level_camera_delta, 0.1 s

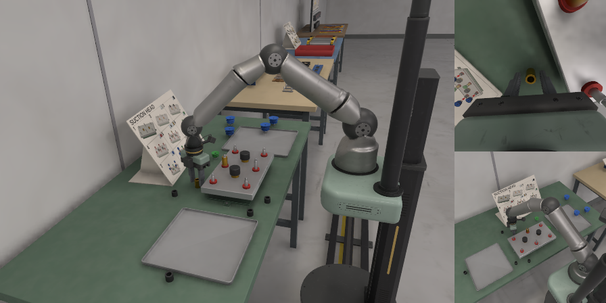R -149 672 1143, 0 100 0, 74 0 -67, 40. Base. Camera 700, -2 44 90, 100 5 0

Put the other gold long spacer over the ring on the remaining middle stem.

R500500500500500500460 B500500500
